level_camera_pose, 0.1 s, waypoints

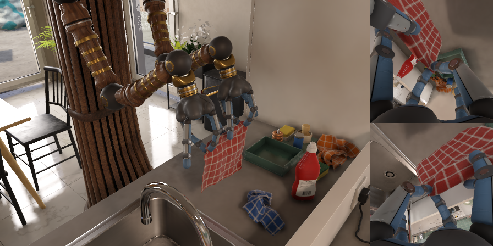R 60 557 849, 31 91 -28, 80 -41 -45, 1, tips 0 -11 176, 116 0 177, 0 9 175, -129 0 171. L 200 557 1002, 30 91 -27, -80 40 45, 0, tips 0 12 175, 124 0 174, 0 -7 173, -115 0 177. Base. Camera 1686, -1 48 88, 100 3 0
R515639462531591472580459455001t500500500i500500500m500500500r500500500 L550639500530591473420540545000t500500500i500500500m500500500r500500500 B500500500

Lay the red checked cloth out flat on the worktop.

R522650459527593476585465460000t500513491i501500499m500480486r499500500 L556646498526593476415534540000t500487492i506500496m499515490r499500500
